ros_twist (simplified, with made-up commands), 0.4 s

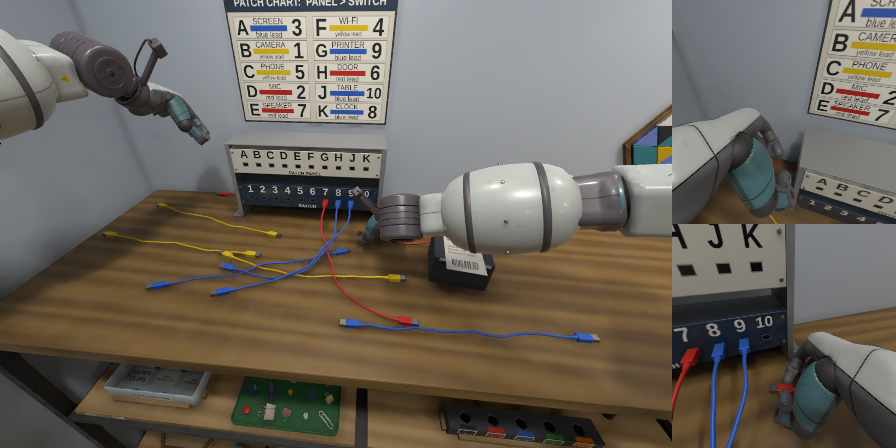R 867 -146 -1, 37 40 -84, 73 -68 0, 2, tips 25 41 132, 28 71 134, 9 54 88. L 979 256 251, 19 -53 -83, -94 -34 -1, 14, tips 24 -34 133, 26 -82 135, 9 -54 93. Base. Head -5 34. Camera 264 -8 456, 83 -7 -56, -9 -100 0

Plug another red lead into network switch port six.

right_twist: {linear: {x: -0.001, y: 0.001, z: 0.056}, angular: {x: 0.00, y: 0.00, z: 0.00}}
right_gripper: {position: 0.000}
right_thumb: {thumb_x: -0.001, thumb_y: -0.004, thumb_z: 0.003}
right_index: {index_x: -0.001, index_y: 0.002, index_z: 0.003}
right_middle: {middle_x: 0.000, middle_y: 0.000, middle_z: -0.012}
left_twist: {linear: {x: 0.000, y: 0.000, z: 0.000}, angular: {x: 0.00, y: 0.00, z: 0.00}}
left_gripper: {position: 0.014}
left_thumb: {thumb_x: 0.000, thumb_y: 0.000, thumb_z: 0.000}
left_index: {index_x: 0.000, index_y: 0.000, index_z: 0.000}
left_middle: {middle_x: 0.000, middle_y: 0.000, middle_z: 0.000}
cmd_vel: {linear: {x: 0.000, y: 0.000}, angular: {z: 0.000}}
head: {pan: 0.00, tilt: 0.00}
